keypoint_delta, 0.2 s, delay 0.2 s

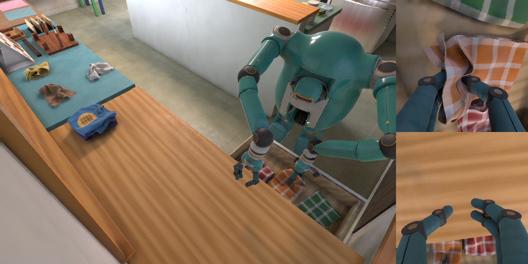R 188 873 514, -19 97 -16, -62 1 79, 29, tips 0 -24 146, 12 23 147, -12 22 147. L 474 1062 618, -23 96 -19, -74 -30 -60, 0, tips 0 6 146, 12 -6 148, -12 -6 148. Base. Camera 1761, 0 74 67, 100 0 0

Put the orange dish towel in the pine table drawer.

R500500500502500496497500503t500500500i500499500m500500500 L505510506492498494498501500t500468479i500526485m500526485 B500500500
